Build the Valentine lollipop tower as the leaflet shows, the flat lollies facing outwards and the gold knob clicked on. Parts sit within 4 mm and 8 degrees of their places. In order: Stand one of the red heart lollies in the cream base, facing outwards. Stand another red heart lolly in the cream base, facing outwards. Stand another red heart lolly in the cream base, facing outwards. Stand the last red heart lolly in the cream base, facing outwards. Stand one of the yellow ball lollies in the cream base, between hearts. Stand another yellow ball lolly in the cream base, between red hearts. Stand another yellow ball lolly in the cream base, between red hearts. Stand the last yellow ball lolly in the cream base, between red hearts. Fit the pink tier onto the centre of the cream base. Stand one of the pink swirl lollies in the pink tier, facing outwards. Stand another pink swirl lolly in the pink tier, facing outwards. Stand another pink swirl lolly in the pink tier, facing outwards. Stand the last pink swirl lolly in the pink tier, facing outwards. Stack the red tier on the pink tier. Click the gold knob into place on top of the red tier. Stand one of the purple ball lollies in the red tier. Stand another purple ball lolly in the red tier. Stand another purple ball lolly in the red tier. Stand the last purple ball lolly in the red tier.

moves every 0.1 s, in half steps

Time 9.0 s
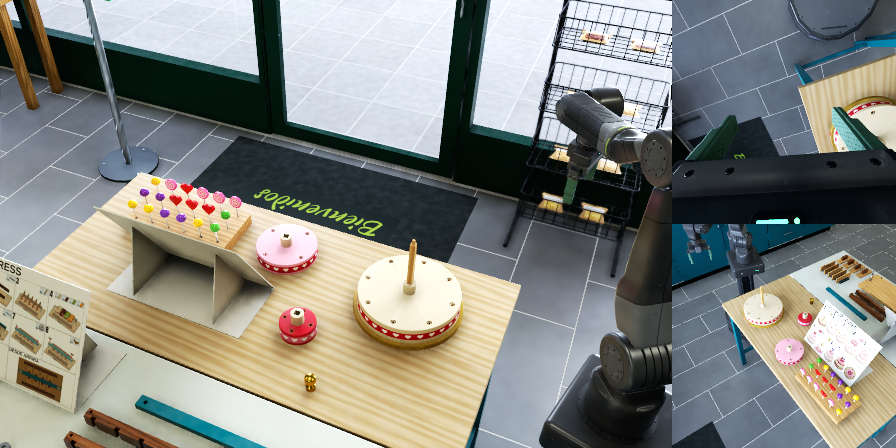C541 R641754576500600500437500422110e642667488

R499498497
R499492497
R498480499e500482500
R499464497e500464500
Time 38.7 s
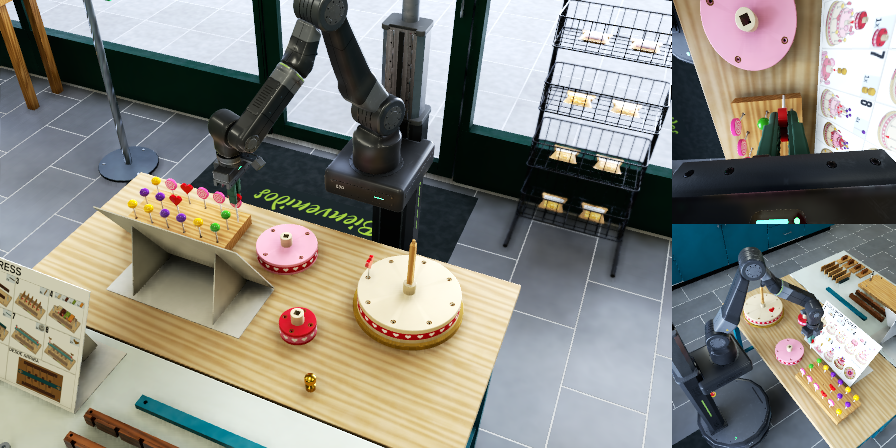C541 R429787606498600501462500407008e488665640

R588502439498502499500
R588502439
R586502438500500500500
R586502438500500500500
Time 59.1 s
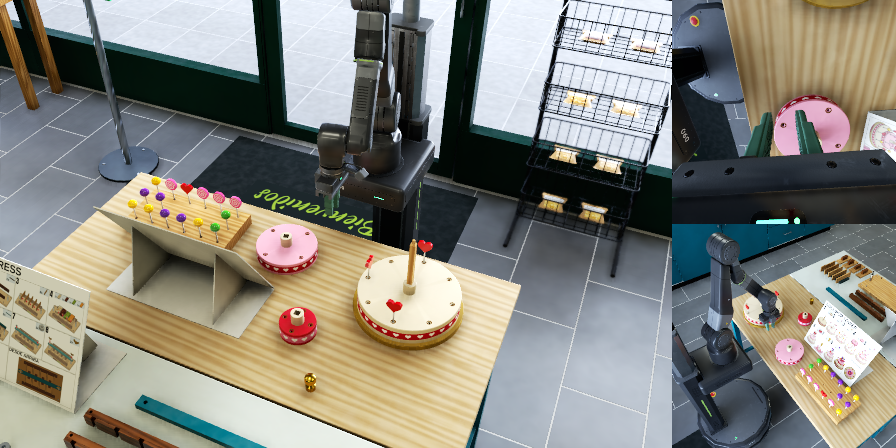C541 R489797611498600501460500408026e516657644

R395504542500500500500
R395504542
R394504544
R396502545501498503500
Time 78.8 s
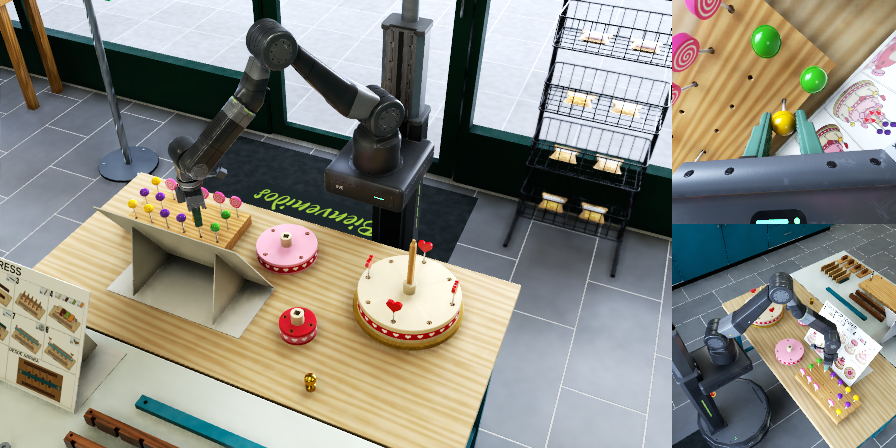C541 R396813617500600499533499406027e456687635

R505440499
R513428494500494500500
R526420488500488500500
R537414480500486500500
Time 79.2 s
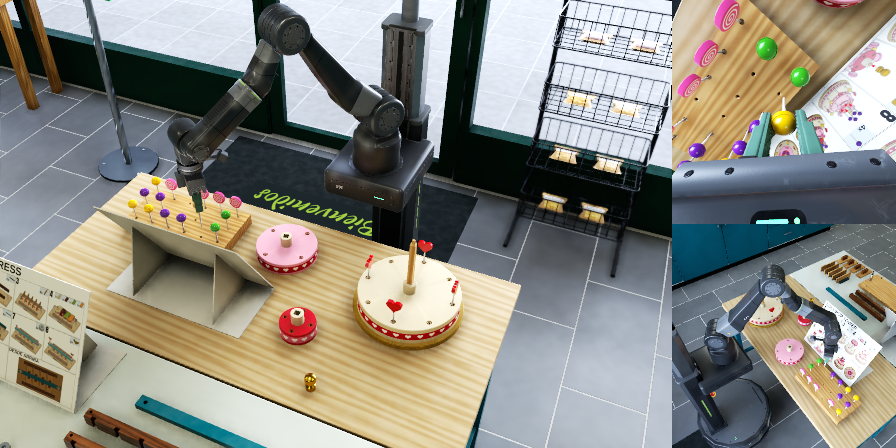C541 R400797614500600499539499408027e464679638

R548414475500486500500
R564430464500484500500
R579450454500484500500
R591474450501484498500
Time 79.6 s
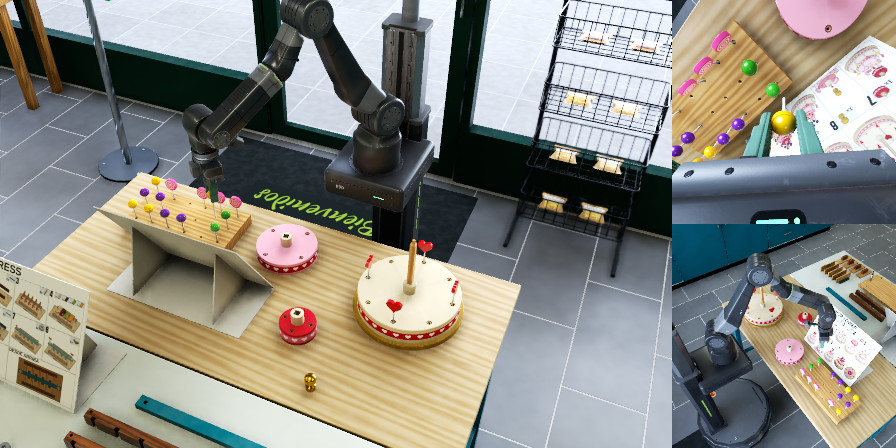C541 R414784606500600500549500413027e478669640

R594490449501484498500
R595500447500484500500
R595506447500484500500
R593508446498484499500
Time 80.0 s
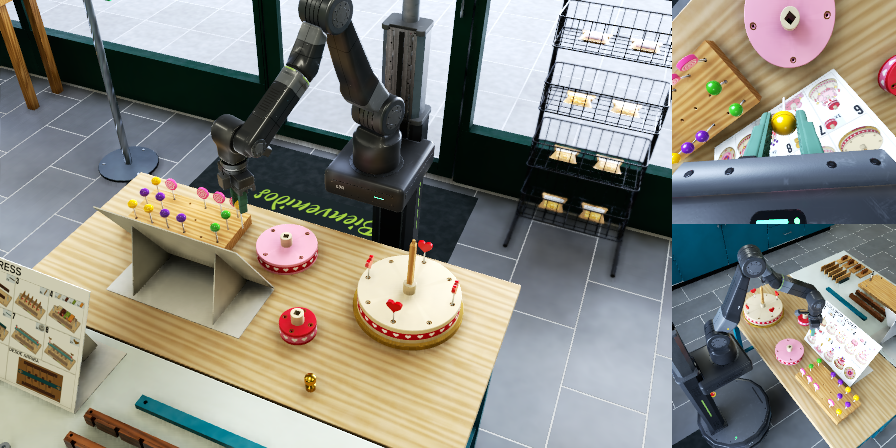C541 R434784594500600500560501420027e489666637

R592508448498484499500
R592508448498484499500
R594508449498484499500
R595508447500484500500
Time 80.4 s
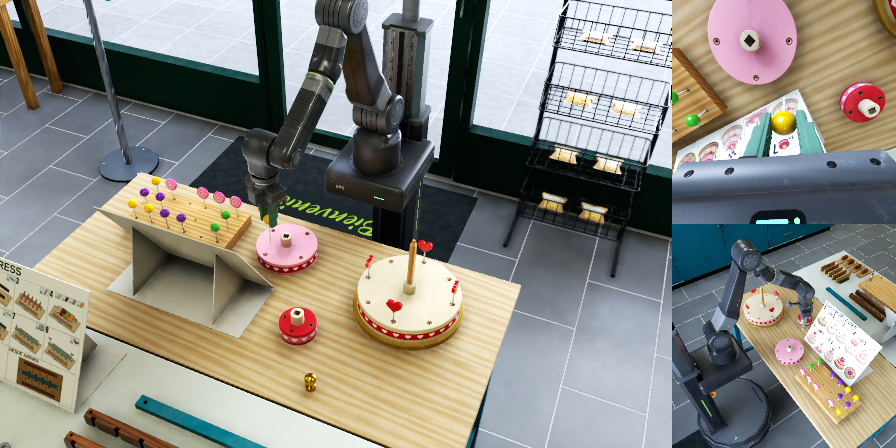C541 R454786582500600500569500427027e499664633

R594508449500484500500
R592508448498484499500
R592508448498484499500
R592508448498484499500
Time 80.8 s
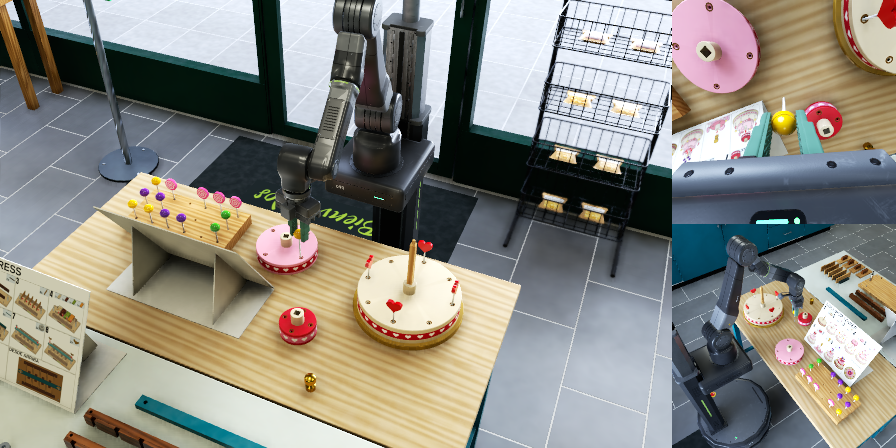C541 R471788572500600500576500435027e508665628

R592508448498484499500
R592508448500484500500
R592508448500484500500
R592510448499484497500
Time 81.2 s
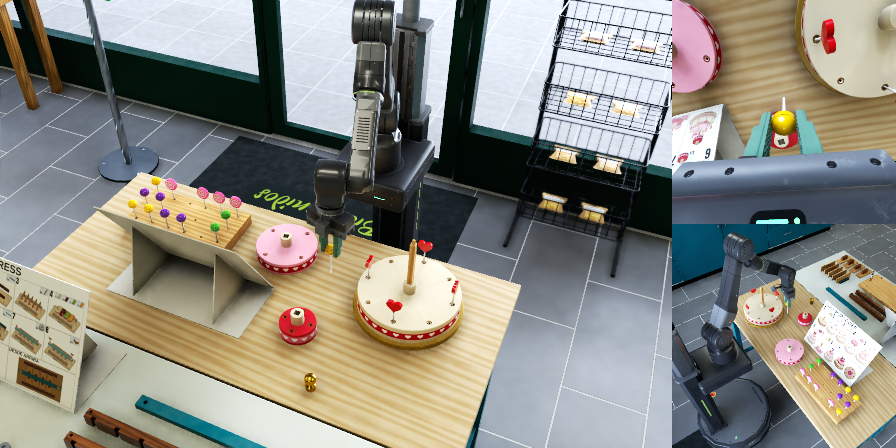C541 R494791558499600500584501446027e517667622

R591508450499484497500
R587510452498486499500
R581510455498486499500
R559514468500490500500
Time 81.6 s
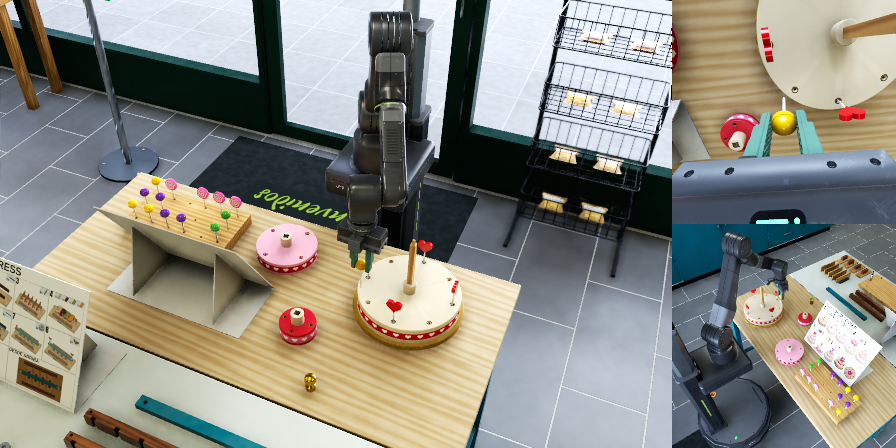C541 R512793548500600500590500456027e526671615

R535516481500494500500
R515512495
hold
R498498503
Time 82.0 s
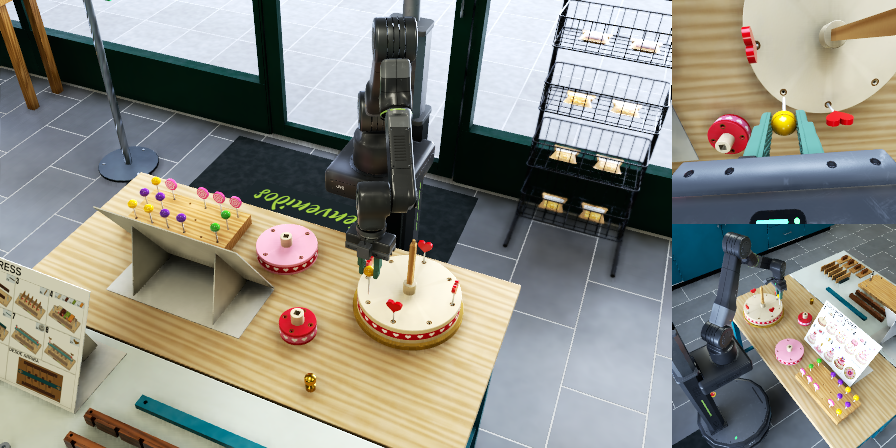C541 R515795546500600500590500457027e528673612

hold
R499498502
hold
R498498503
hold
R496498502
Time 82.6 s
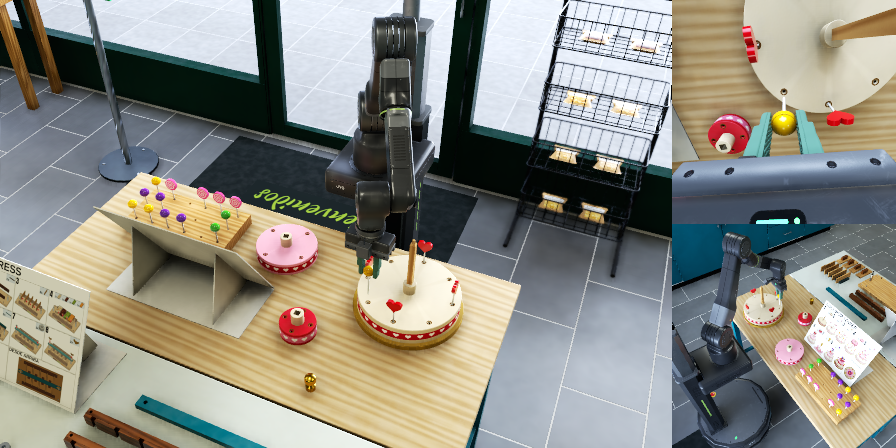C541 R515795546500600500590500457027e528673612

hold
hold
hold
R500514504
R501526505
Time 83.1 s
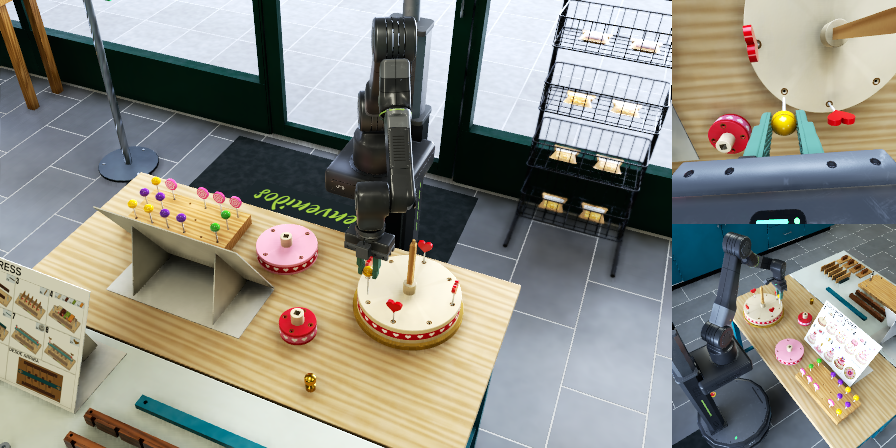C541 R515796546500600500590500457027e528673612

R502530504
R501526503498500499500
R499524502
R499524502
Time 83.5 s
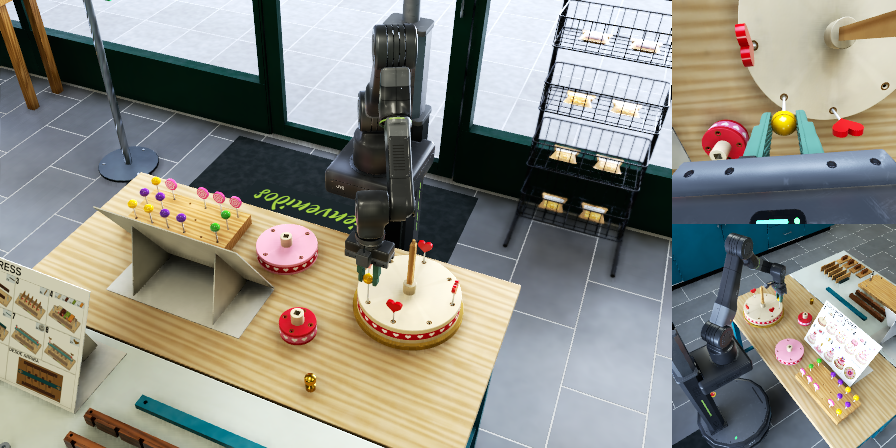C541 R515803546500600499590500457027e528676608

R499524502
R501524503
R501524503
R499522502
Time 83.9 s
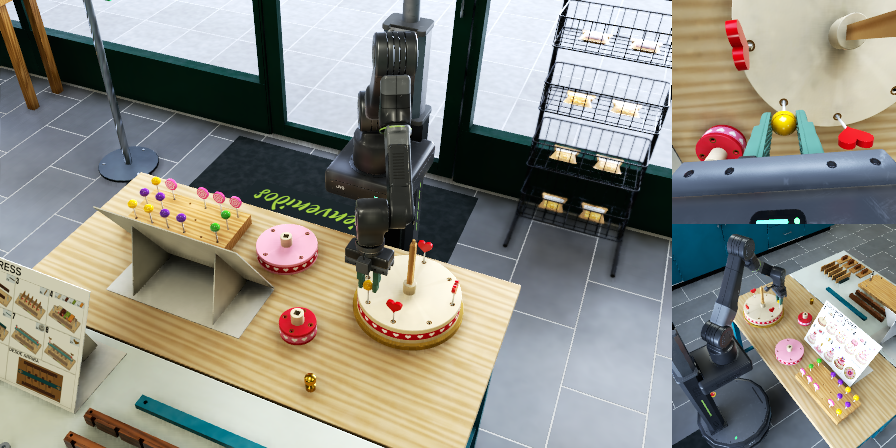C541 R515809546500600499590500457027e528679605

R498512503
hold
hold
hold
R499498502500500500513
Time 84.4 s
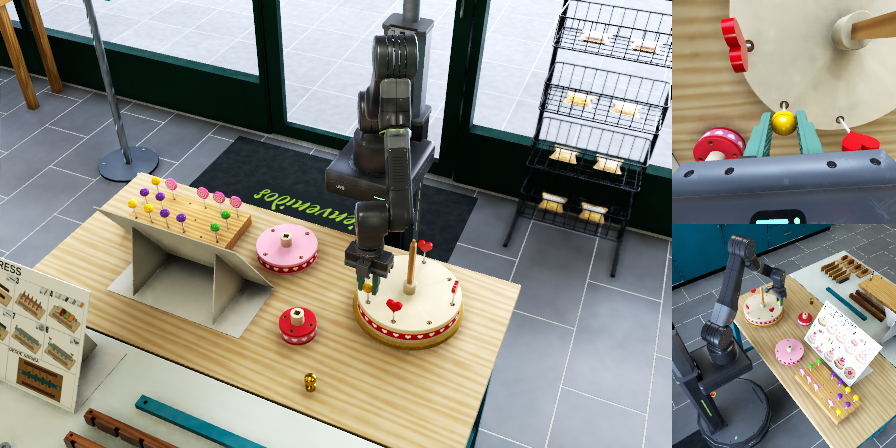C541 R515810547500600499590500457027e528680604

hold
hold
hold
R501496503
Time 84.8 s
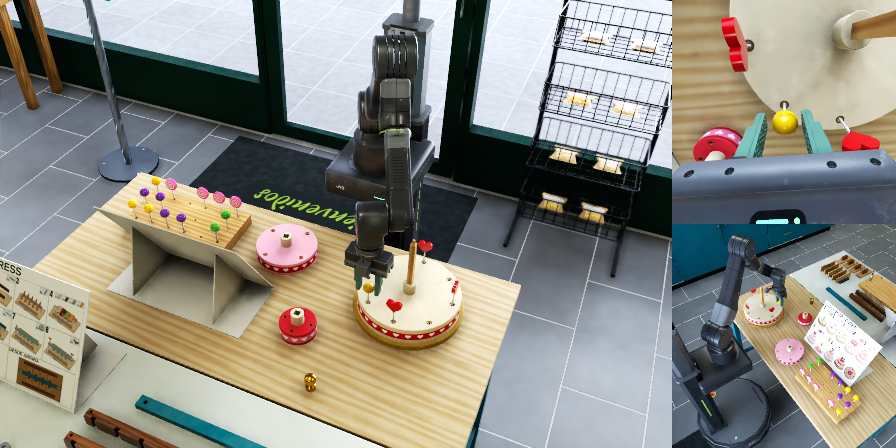C541 R515810546500600499590500457040e528680604

R501482503
R498464503
R491448507500502500500
R481440512500504500500
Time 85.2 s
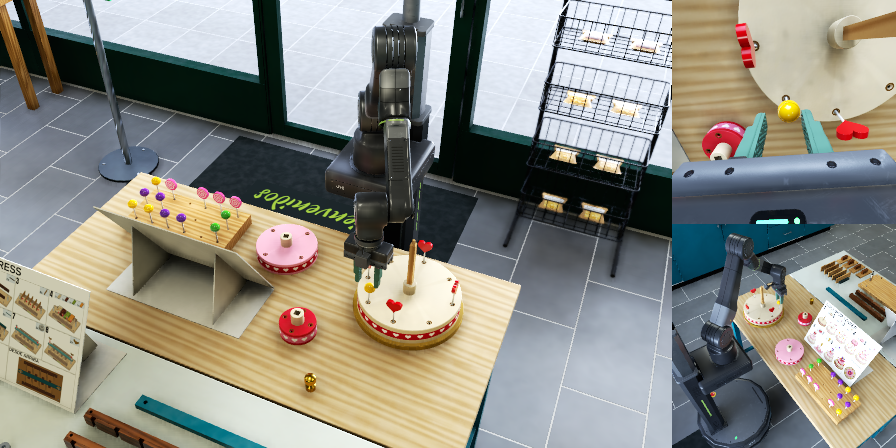C541 R514804547500600499590500457040e528676608

R450454528500508500500
R420476543500512500500
R405492553500514500500
R404496555500514500500
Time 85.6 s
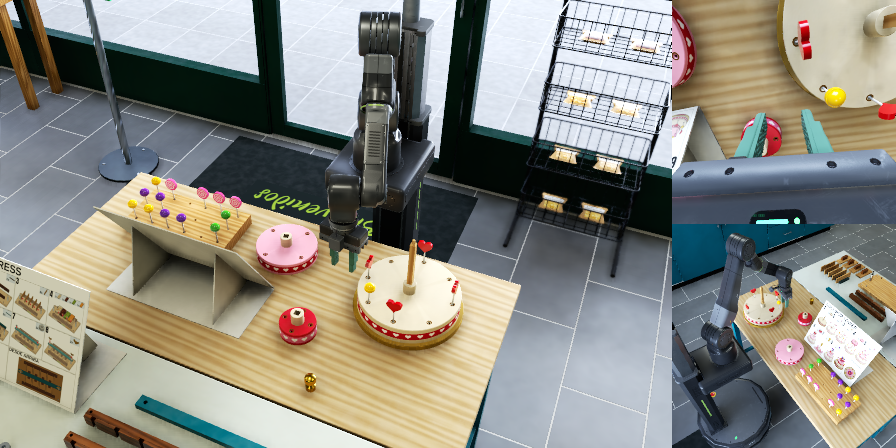C541 R497797556500600499586499448040e520671615

R404500555500514500500
R405502553502512501500
R405502553502512501500
R405502553499514502500
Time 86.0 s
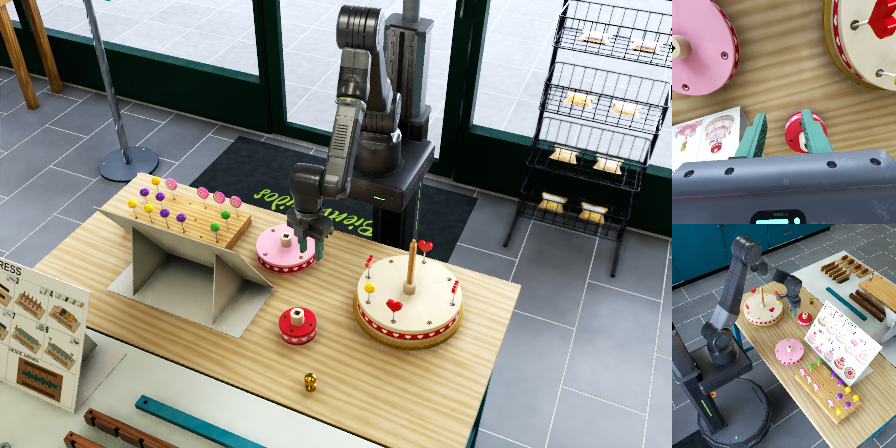C541 R476798567501600499580499440040e509670619

R404502555499514502500
R404502555502514501500
R405504553502514501500
R406504551502512501500
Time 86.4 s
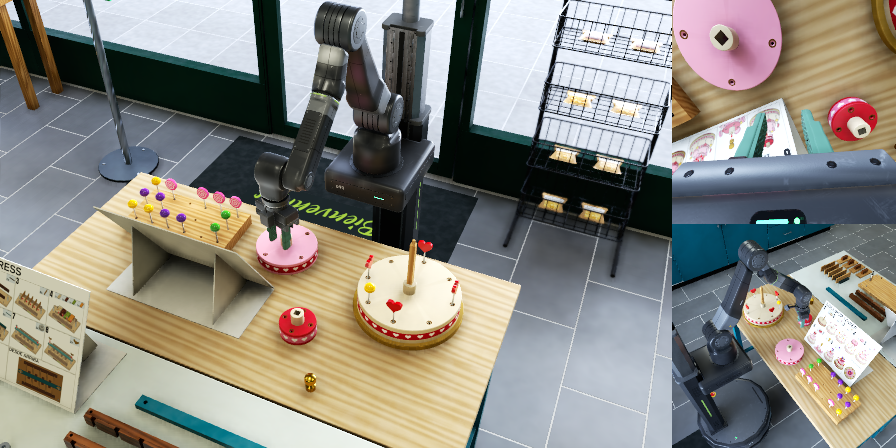C541 R456799579501600500573499432040e498670623

R407502554499512502500
R405502553499514502500
R405502553502514501500
R406502551502514501500
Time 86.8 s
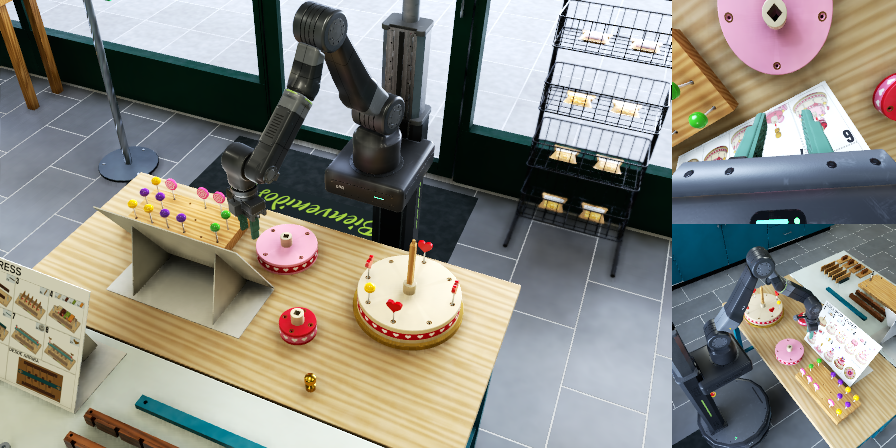C541 R435800590501600500566499425040e486672627

R408502552502514501500
R407502554499512502500
R407504554499512502500
R407502554502514501500
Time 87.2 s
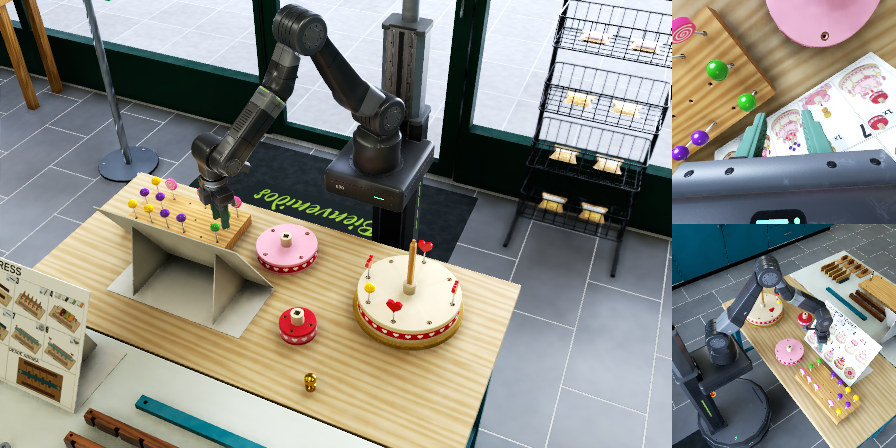C541 R414801601500600499559499419040e474676631

R408502552502514501500
R406502551499514502500
R408502552499514502500
R408502552502512501500
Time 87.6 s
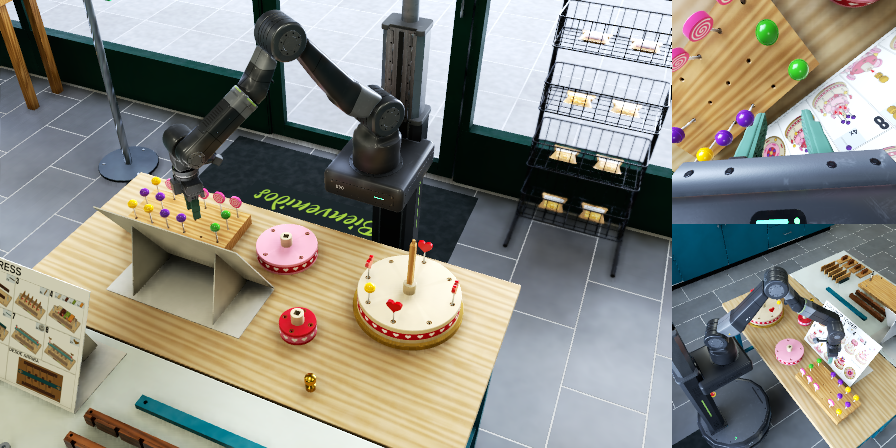C541 R393801613500600499550499413040e462682636

R408502552502512501500
R408502552502514501500
R408502552500514500500
R409502550499514502500
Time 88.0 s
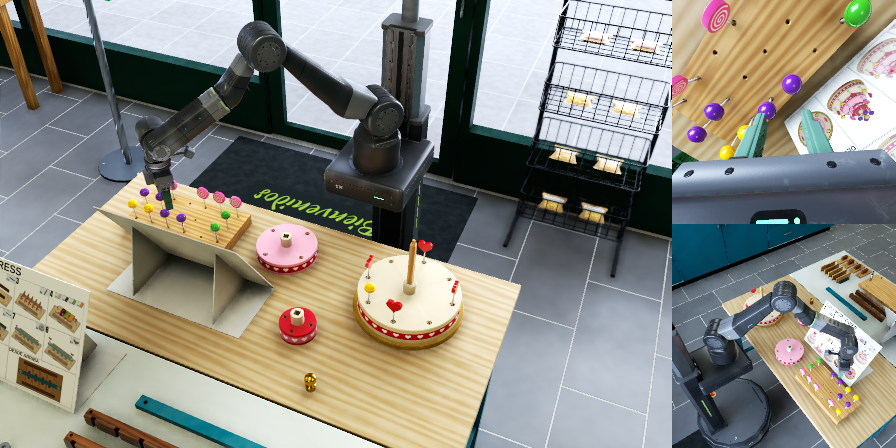C541 R373802624501600500541500409040e449691641

R412504550501512503500
R421508546502512501500
R444516532500508500500
R470522519499504502500
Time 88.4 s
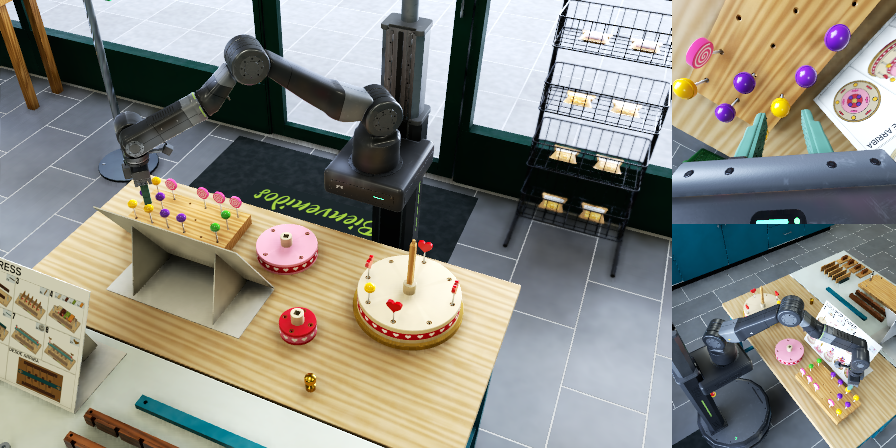C541 R358805632501600500534500406040e439702645

R490514508
hold
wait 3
R503498499
R505498499
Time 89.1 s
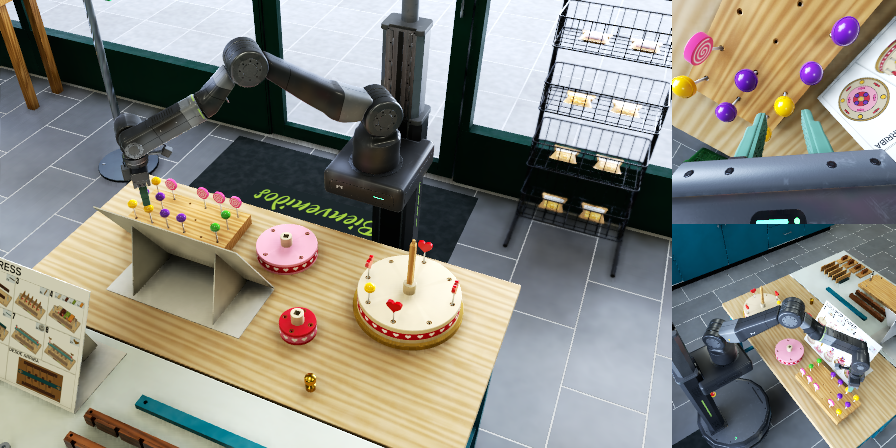C541 R357807633500600500534500406040e438704645

hold
hold
hold
R503510499
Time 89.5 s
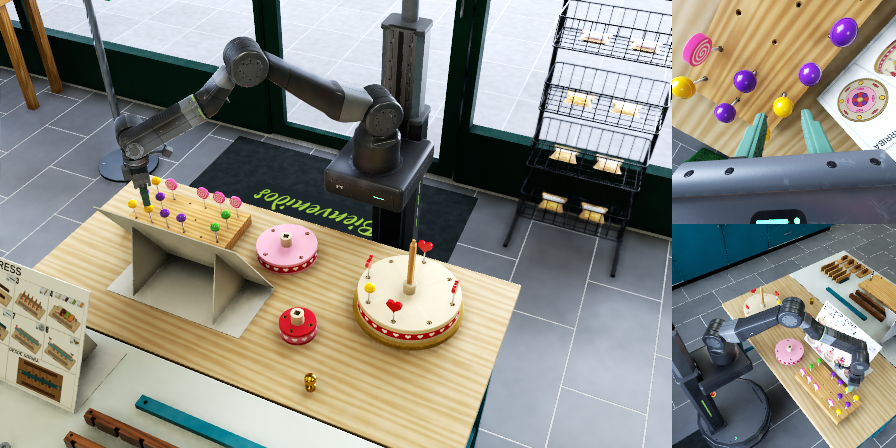C541 R357807633500600500534500406040e438704645

R503522499
R503534499
R504536500
R504534500500500500500
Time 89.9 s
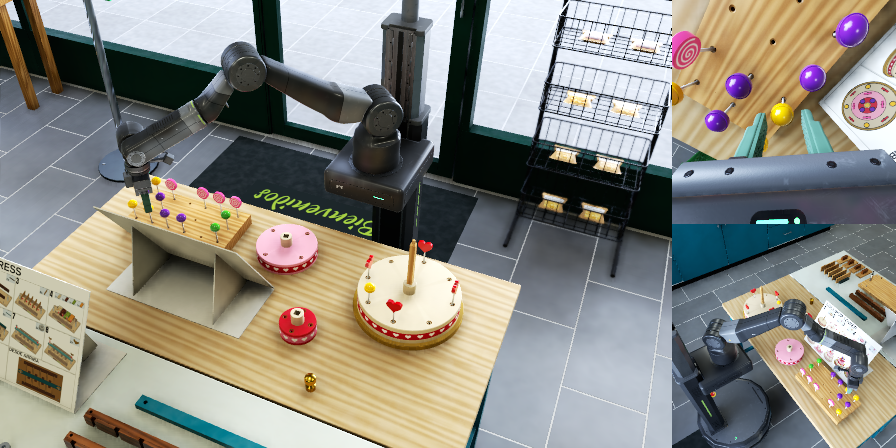C541 R357813632500600500534500406040e436707644

R502526501
R502514501
hold
hold
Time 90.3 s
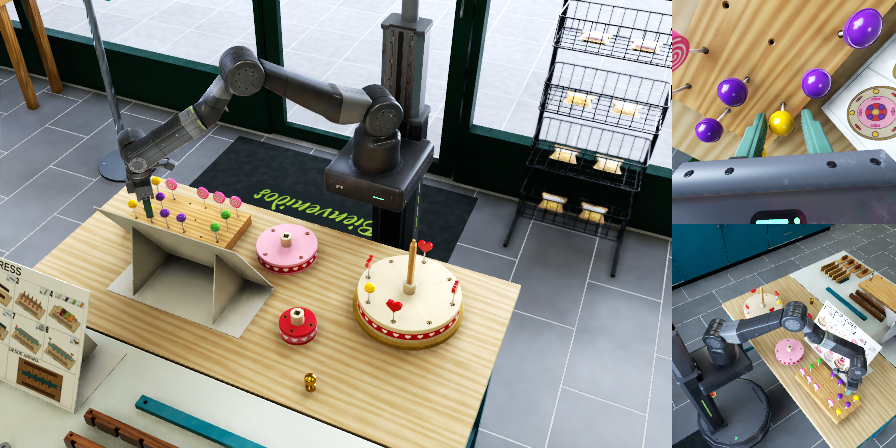C541 R357818632500600500534500406040e435709644

R502496501500500500460
hold
hold
hold
hold
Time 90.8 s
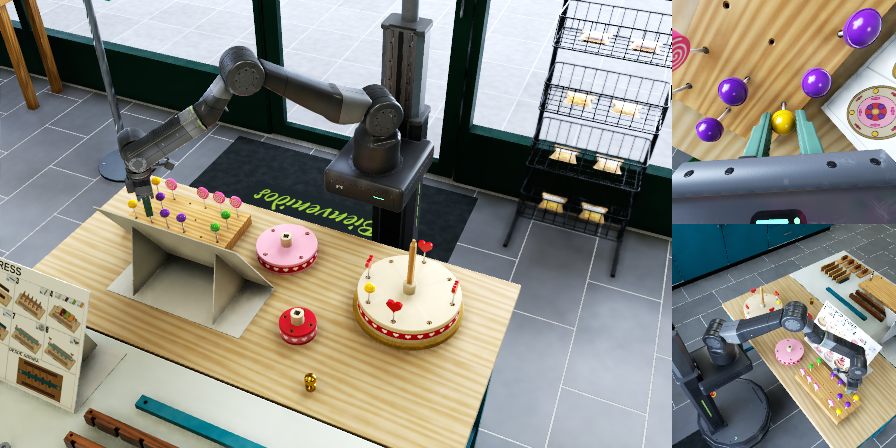C541 R357817632500600500534500406027e435709644

hold
R503496499
R503480499
R502462501
R503446502
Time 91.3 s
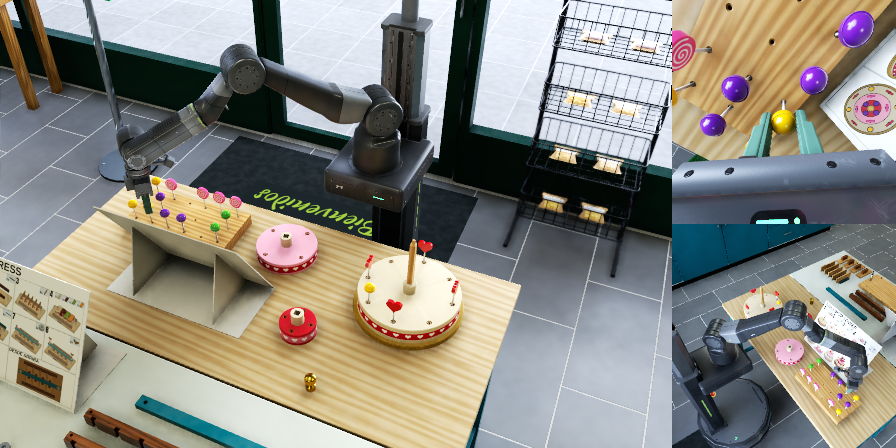C541 R357814632500600500534500406027e436707644

R507436500
R518424497500496500500
R530414492500492500500
R547408488500488500500
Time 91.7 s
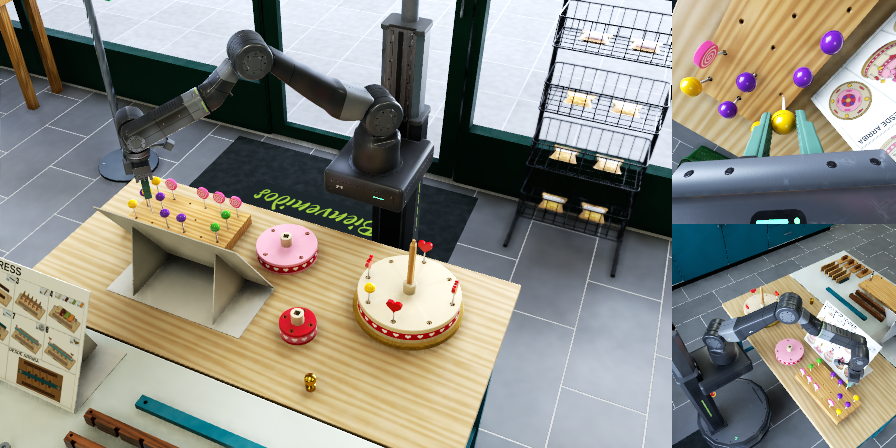C541 R360798631500600500536500407027e442697646

R560412485500486500500
R578432479500488500500
R594456475501488498500
R605478472501486498500
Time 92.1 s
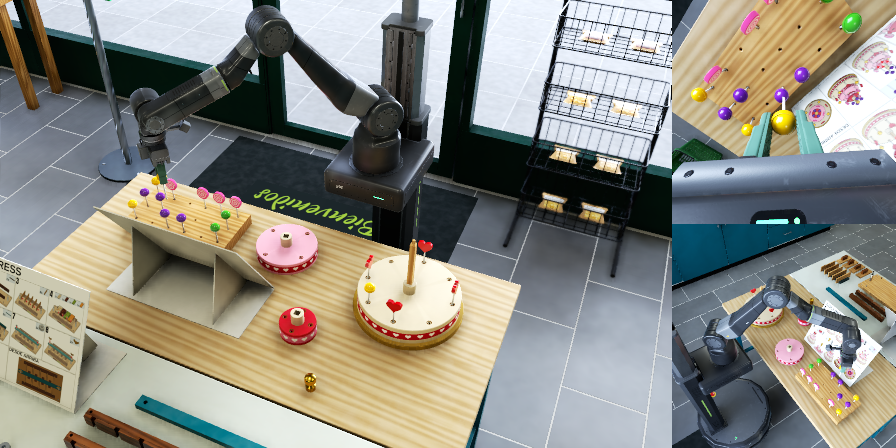C541 R374784628500600500544500410027e456682646

R608492471500486500500
R610500473498488499500
R610504473498488499500
R608506471500488500500
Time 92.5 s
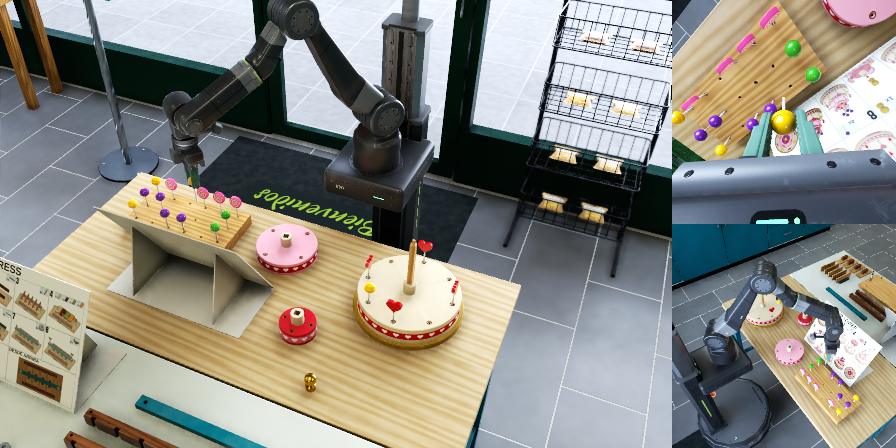C541 R400784620500600500554500416027e471671645

R608506471500486500500
R608504471500486500500
R608504471498488499500
R610506473498488499500
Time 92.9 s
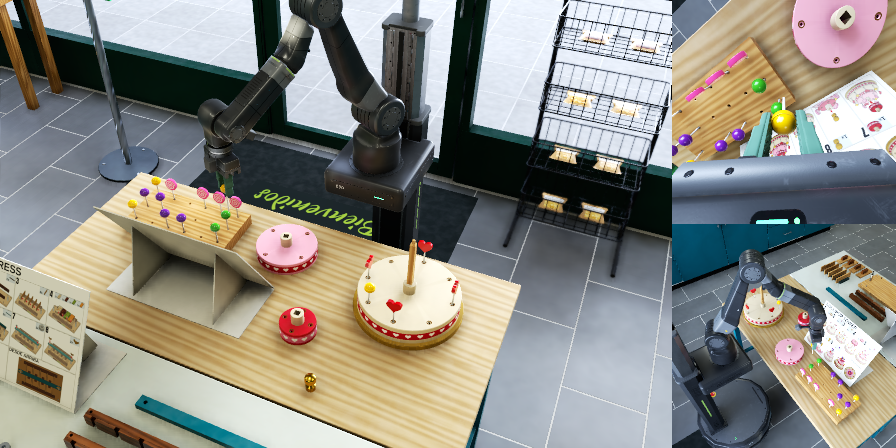C541 R423785614499600500562500422027e485664644

R610506473500488500500
R608506471500488500500
R608506471499486497500
R608506471499486497500
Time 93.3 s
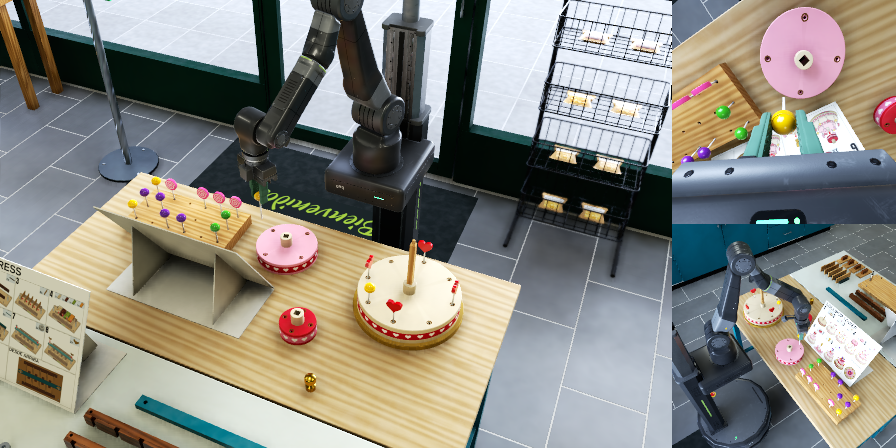C541 R446787608499600500569500428027e497660644

R608506471498488499500
R608506471500488500500
R608506471500486500500
R606506470498486499500
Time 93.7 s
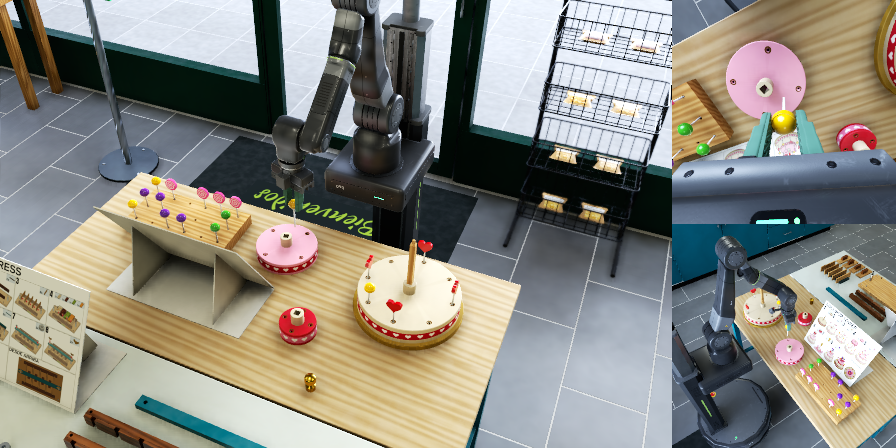C541 R469788601499600500576501435027e509658644

R606506470498488499500
R606506470499488497500
R608506471499486497500
R608506471498486499500
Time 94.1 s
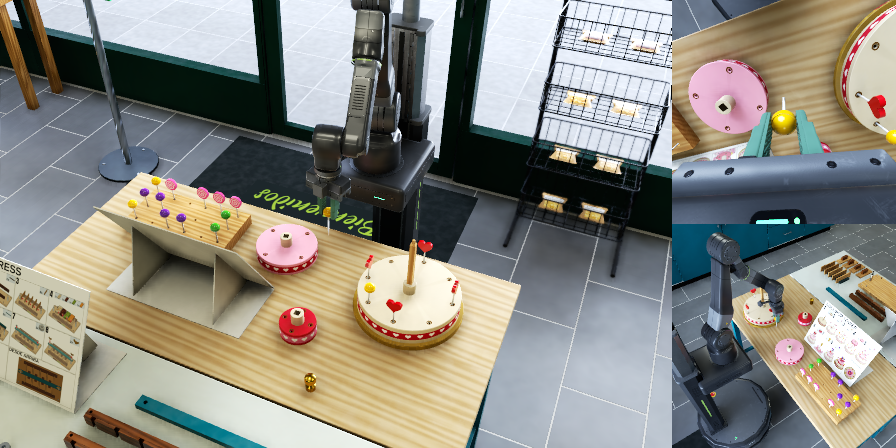C541 R489790596499600500581500442027e518657644

R608506471498488499500
R607506469499488497500
R606506468501488498500
R602508470500488500500
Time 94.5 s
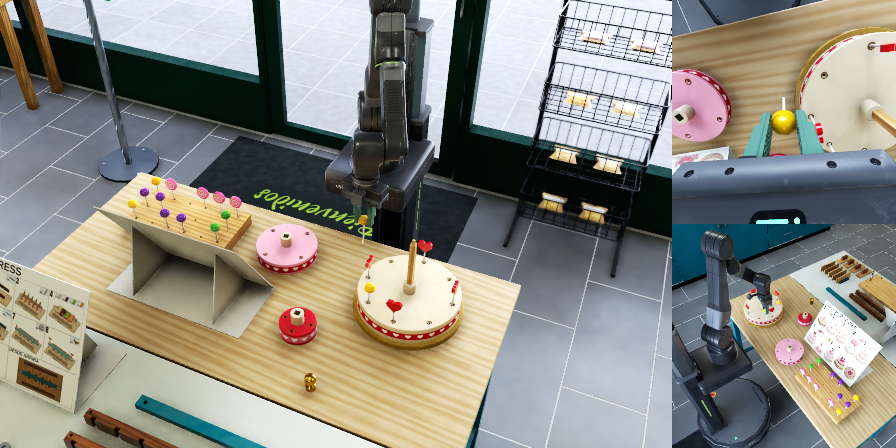C541 R516791588499600499587501451027e528657641

R595510473498488499500
R571514479499490497500
R542518488
R517512494
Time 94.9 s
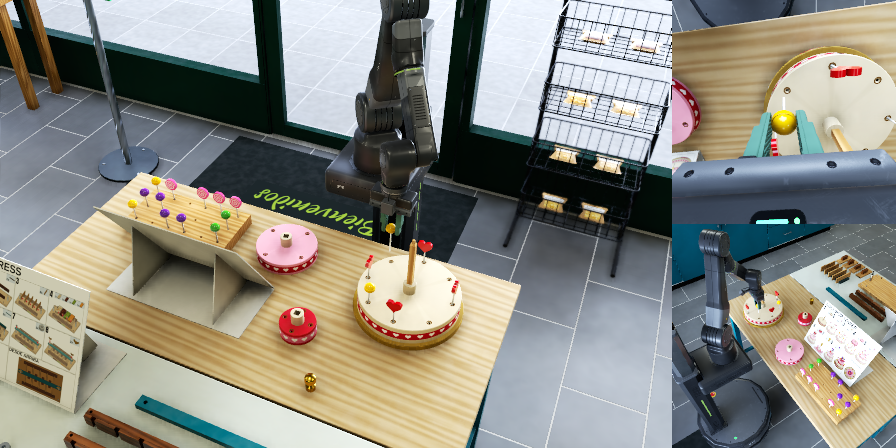C541 R531795584499600499590501457027e535660637

hold
R500498500
hold
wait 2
R497500501
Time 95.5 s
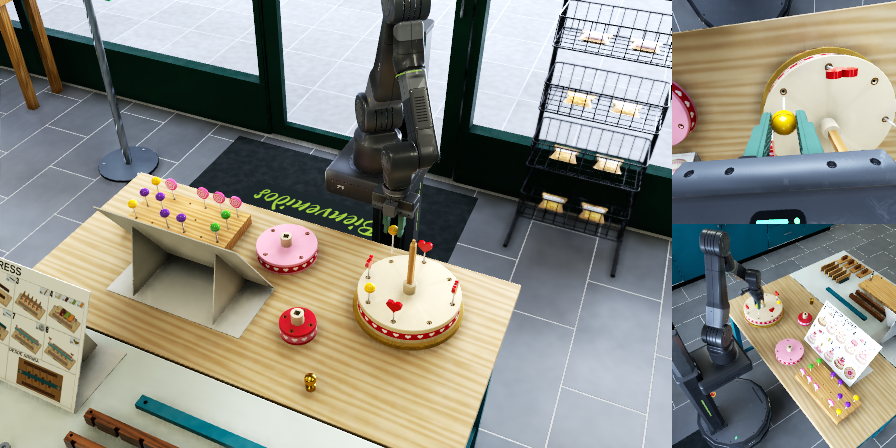C541 R532795584500600499590500457027e535660636

R496500502
R496500502
hold
hold
hold
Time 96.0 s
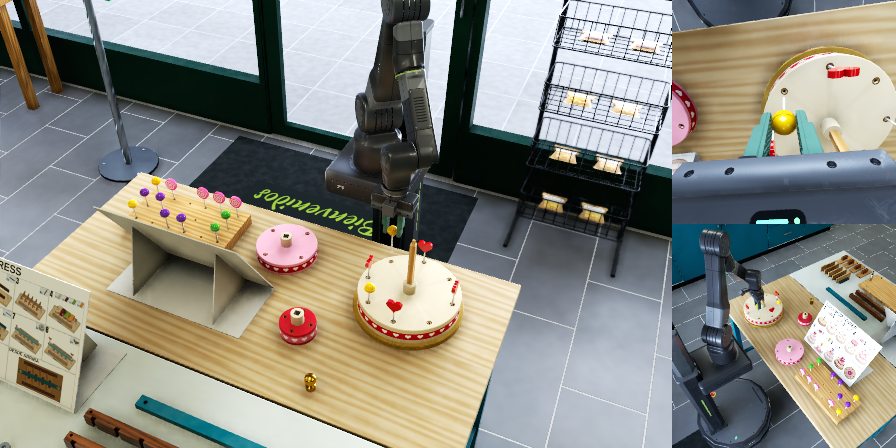C541 R532795584500600499590500457027e535660636

R501514503
R501526503
R500530500
R499528502497498501500
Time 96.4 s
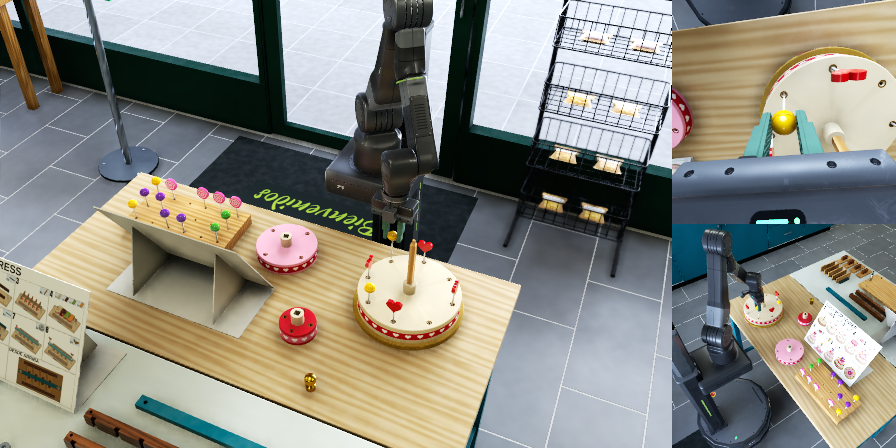C541 R532801584499600499590500457027e536662632

R499526502
R499524502500500500500
R499524502
R499524502
